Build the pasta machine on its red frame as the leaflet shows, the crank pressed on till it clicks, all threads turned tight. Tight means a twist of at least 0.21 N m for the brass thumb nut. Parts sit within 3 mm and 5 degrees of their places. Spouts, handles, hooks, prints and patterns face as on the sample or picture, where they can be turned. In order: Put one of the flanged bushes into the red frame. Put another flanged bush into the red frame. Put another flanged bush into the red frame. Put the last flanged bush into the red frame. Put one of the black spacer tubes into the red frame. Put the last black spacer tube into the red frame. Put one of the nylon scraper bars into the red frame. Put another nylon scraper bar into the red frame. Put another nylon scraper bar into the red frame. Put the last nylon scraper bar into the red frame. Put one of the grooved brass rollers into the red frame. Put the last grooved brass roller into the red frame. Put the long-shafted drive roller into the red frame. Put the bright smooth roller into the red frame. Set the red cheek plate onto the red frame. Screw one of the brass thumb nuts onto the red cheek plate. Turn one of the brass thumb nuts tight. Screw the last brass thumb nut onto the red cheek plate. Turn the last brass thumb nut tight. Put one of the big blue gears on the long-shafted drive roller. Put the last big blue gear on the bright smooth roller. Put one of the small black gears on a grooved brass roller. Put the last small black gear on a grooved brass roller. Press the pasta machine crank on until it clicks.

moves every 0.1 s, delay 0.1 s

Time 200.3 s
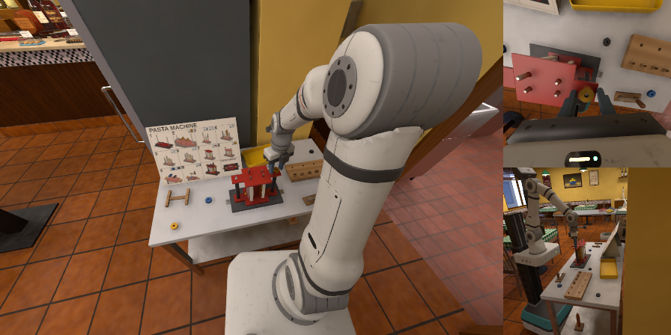C548 R527638366500600501579500561038e535521294

R500500500500444500500
R500500500500443500500
R500500500500443500500
R500500500500443500500
R500500500500443500500
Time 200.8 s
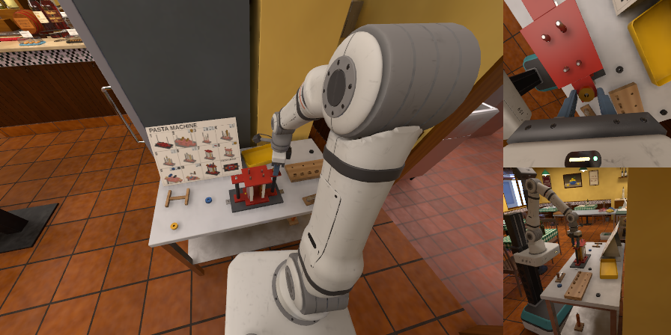C548 R527638366500600500493500600038e535521294

R500500500500443500500
R500499500500443500500
R500499500500443500500
R500500500500442500500
R500500500500442500500
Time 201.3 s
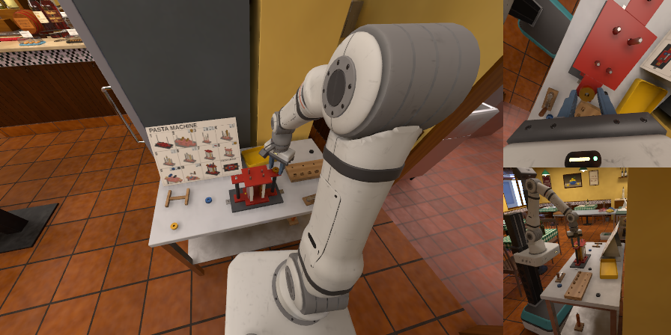C548 R527638366500600500413500549038e535521294

R500500500500443500500
R500500500500443500500
R500500500500443500500
R500500500500443500500
R500500500500443500500
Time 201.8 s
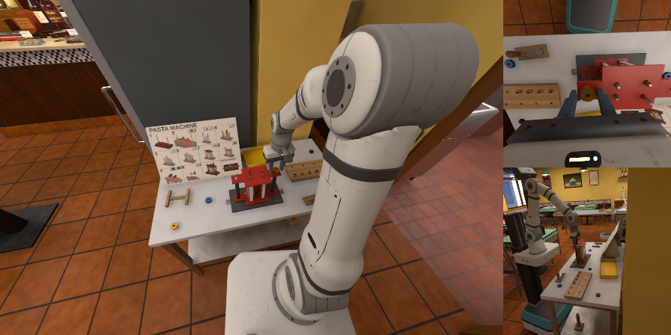C548 R527638366501600500407501462038e535521294

R500500500500443500500
R500500499500442500500
R500499500500442500500
R500499500500443500500
R500500500500443500500
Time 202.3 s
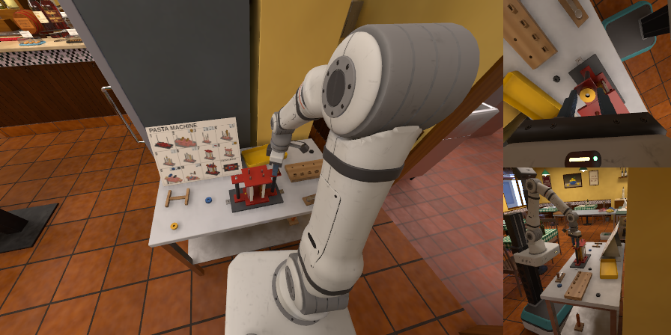C548 R527638366501600500491500400038e535521294

R500500500500443500500
R500500500500443500500
R500500500500443501500
R500500500500443501500
R500500500500443500500
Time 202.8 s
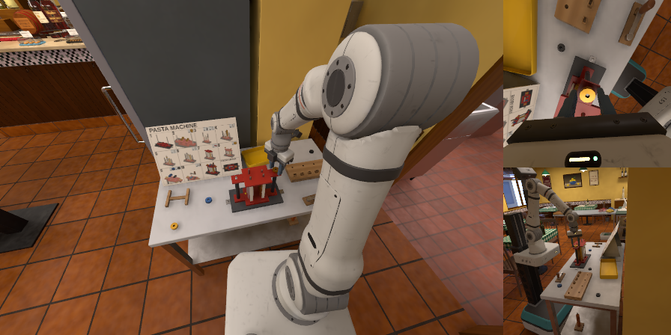C548 R527638366500600500572500431038e535521294

R500499500501446500483
R500500500501463500500
R501500499500482500500
R500500499
hold
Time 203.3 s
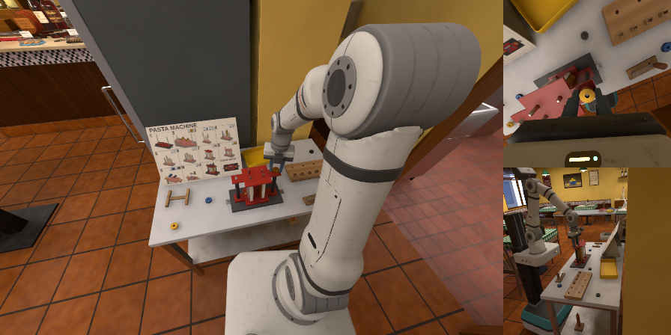C548 R527638366500600501599500488029e535521294

R500500499500500500491
hold
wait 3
R500500499500512500500
R500500499500524500500
R500500499500540500500
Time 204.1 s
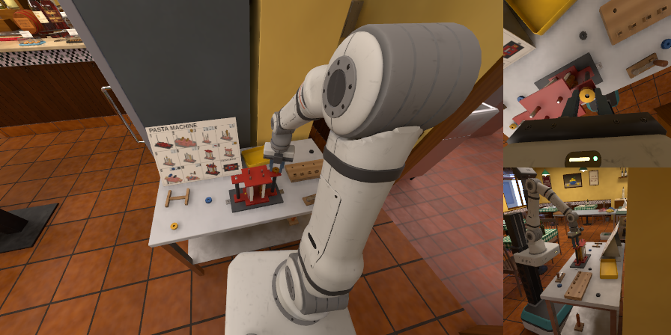C548 R527638366500600501596500473029e535521294

R500500500500550500500
R500500500500557500500
R500500500500558500500
R500500500500557500500
R499500500500557500500
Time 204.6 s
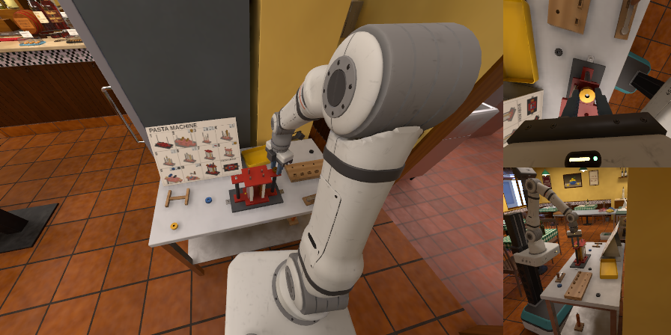C548 R527638366500600501536501407029e535521294

R499500500500557500500
R499500500500558500500
R499500501500558500500
R499500501500557500500
R499500501500557500500
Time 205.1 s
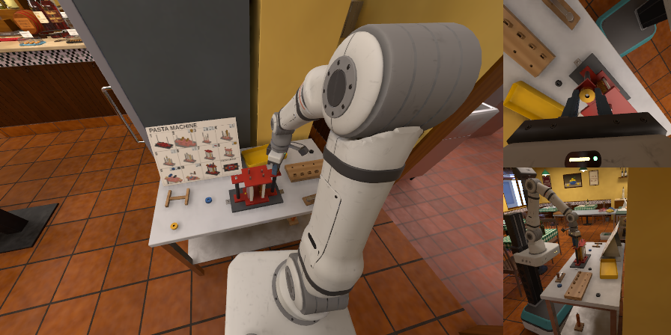C548 R527638366501600501441501419029e535521294

R500500501500557500500
R500500502500558500500
R500500502500558500500
R500500502500557500500
R500500502501557500500
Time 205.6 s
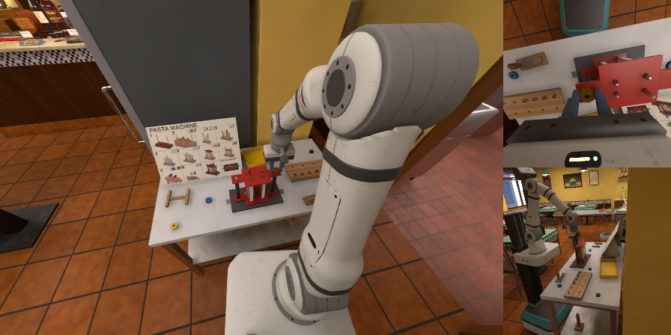C548 R527638366501600500400501496029e535521294

R501500502501557500500
R501500502501558500500
R501500502500558500500
R501500502500557500500
R502500502500557500500
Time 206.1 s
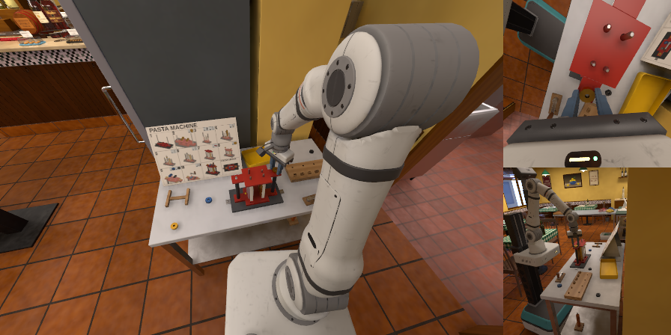C548 R527638366500600500442500581029e535521294

R502500501500557499500
R502500501500558499500
R502500501500557499500
R502500501500557499500
R502500500500557499500
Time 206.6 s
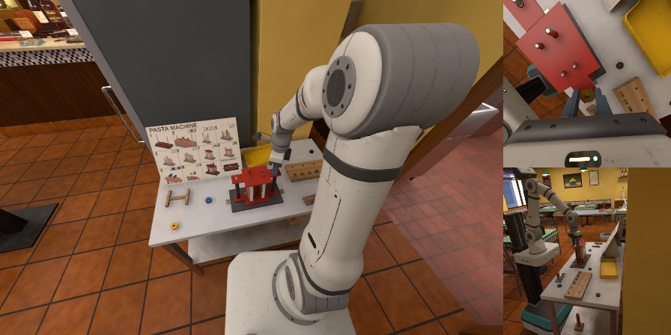C548 R527638366500600500545500589029e535521294

R502500500500558499500
R502500500500554500510
R501500500500537500509
R501500500500518500500
hold
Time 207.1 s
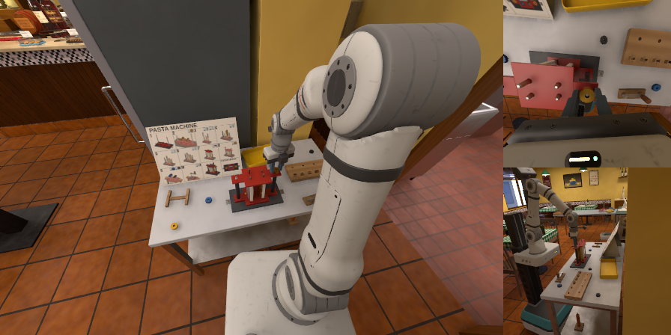C548 R527639366500600501594500535029e535521294

hold
hold
hold
hold
hold
hold
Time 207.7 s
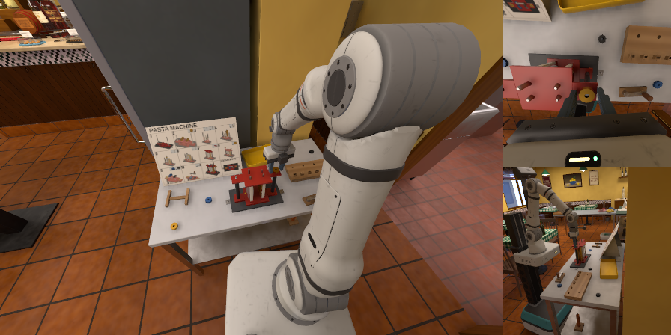C548 R527639366500600501594500535038e535521294

R500500500500489500500
R500500500500476500500
R500500499500461500500
R500500499500450500500
R500500500500444500500
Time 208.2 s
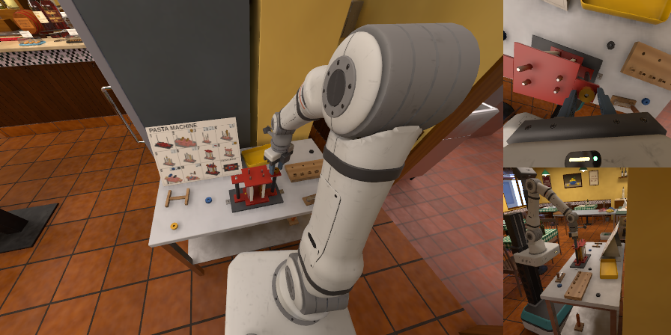C548 R527639366500600501574500568038e535521294

R500500500500443500500
R500500500500443500500
R500500500500443500500
R500499500500443500500
R500500500500442500500
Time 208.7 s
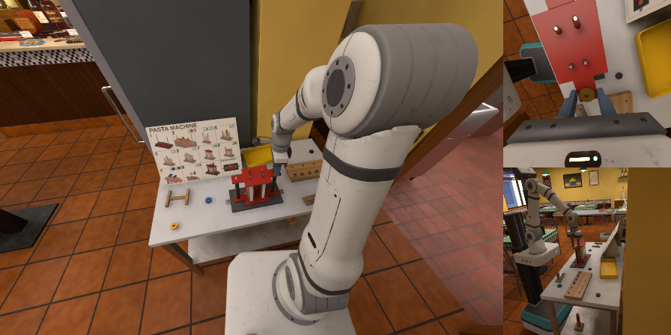C548 R527639366500600500474500597038e535521294

R500500500500442500500
R500500500500443500500
R500499500500443500500
R500500500500443500500
R500500500500443500500
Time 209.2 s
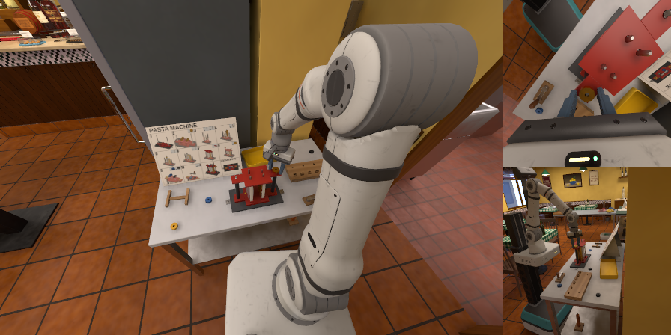C548 R527639366501600500405501531038e535521294

R500500500500443500500
R500500500500443500500
R500500500500443500500
R500500500500442500500
R500499500500442500500
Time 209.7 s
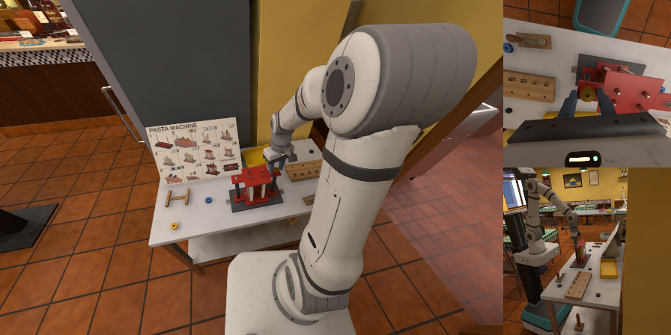C548 R527639366501600500422501437038e535521294

R500499500500443500500
R500500500500443500500
R500500500500443500500
R501500500500443500500
R501500499500443500500
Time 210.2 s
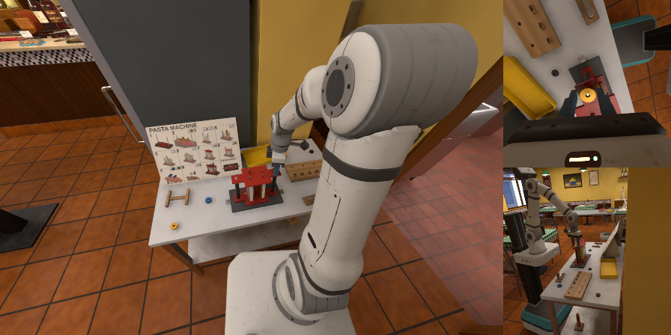C548 R527639366501600501501501400038e535521294

R500500500500443500500
R499500500500443500500
R500500500500442500500
R500500499500442500500
R500499500500446500483
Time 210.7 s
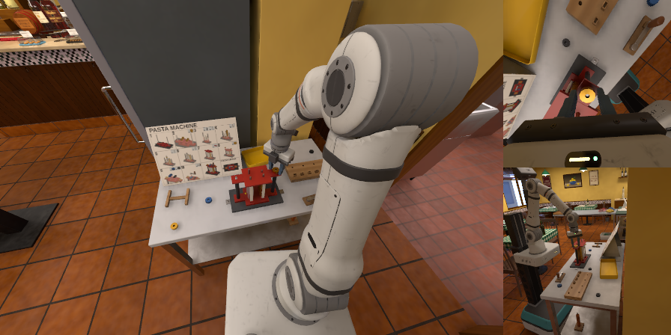C548 R527639366501600501584500446038e535521294

R500499500500464500500
R500500500500483500500
R500500500500495500500
hold
hold
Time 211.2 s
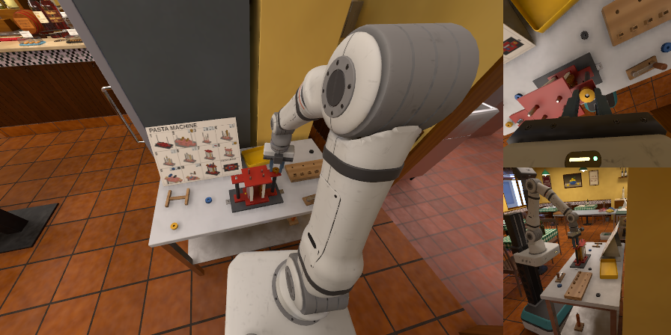C548 R527639366501600501599499488028e535521294

R500500500500501500492
hold
R500500500500500500504
hold
hold
R500500500500511500500
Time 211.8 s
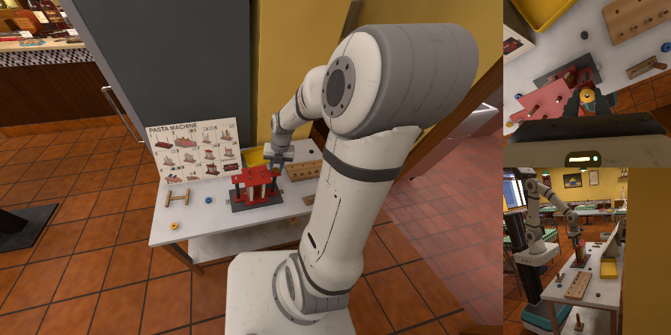C548 R527639366501600501599499487027e535521294

R500500500500524500500
R500500500500539500500
R500500500500549500500
R500500500500555500500
R500500500500557500500
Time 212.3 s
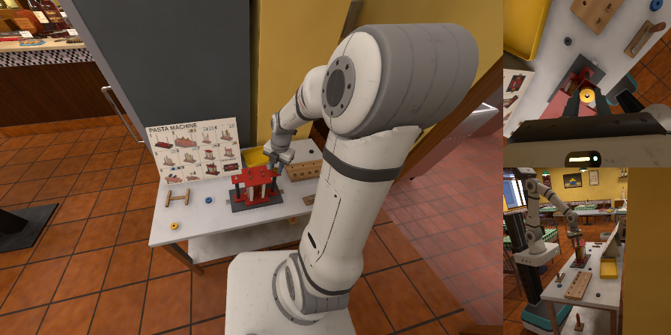C548 R527639366501600501576500435027e535521294

R500500500500557500500
R500500500500557500500
R500500500500557500500
R500500501500557500500
R500500501500557500500
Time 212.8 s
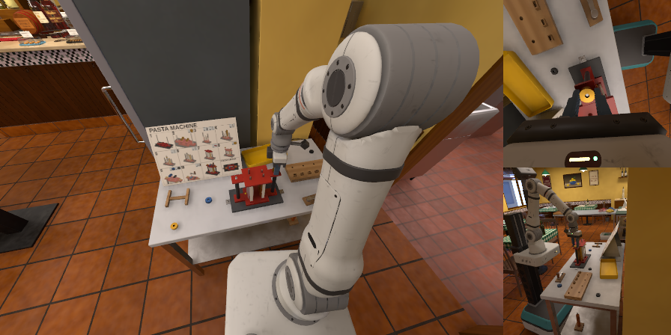C548 R527639366501600500488500401027e535521294

R500500501500557500500
R500500501500557500500
R500500501500557500500
R500500501500557500500
R500500501500557500500
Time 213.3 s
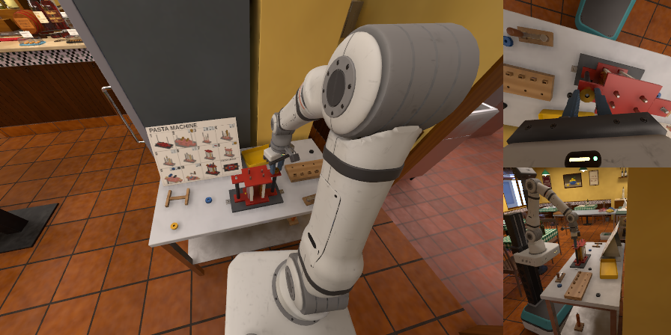C548 R527639366500600500406501465027e535521294

R500500502500557500500
R500500502500557500500
R501500502500557500500
R501500502500557500500
R501500502500557500500
